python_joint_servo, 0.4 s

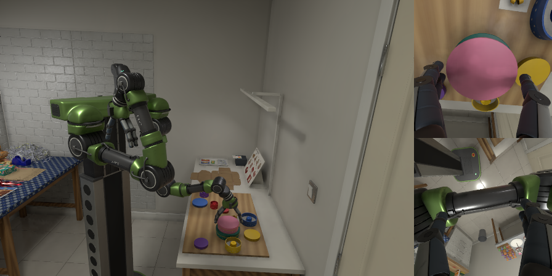R joints -3 76 129 -2 114 2, 271 -206 1459, 0 0 -100, 100 0 0, 126, tips 0 -75 146, 12 74 147, -12 74 147. L joints 11 2 108 -13 -72 -160, 521 331 896, 0 -1 -100, 86 52 0, 126, tips 0 76 145, 12 -76 146, -12 -76 146. Torso joints 668. Base. Camera 1042 -834 1742, -49 83 -27, 85 52 4
right.servo_j([-0.057, 1.335, 2.258, -0.040, 1.993, 0.027])
right.gripper.move(0.126)
right.move_thumb(0.000, -0.075, 0.146)
right.move_index(0.012, 0.074, 0.147)
right.move_middle(-0.012, 0.074, 0.147)
left.servo_j([0.198, 0.035, 1.893, -0.222, -1.264, -2.800])
left.gripper.move(0.126)
left.move_thumb(0.000, 0.076, 0.145)
left.move_index(0.012, -0.076, 0.146)
left.move_middle(-0.012, -0.076, 0.146)
torso.move(0.668)
base.move(0.000, 0.000, 0.000)

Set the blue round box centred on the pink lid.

right.servo_j([-0.058, 1.334, 2.257, -0.041, 1.995, 0.028])
left.servo_j([0.322, 0.177, 1.811, -0.251, -1.335, -2.763])
left.move_thumb(0.000, 0.077, 0.144)
left.move_index(0.012, -0.076, 0.145)
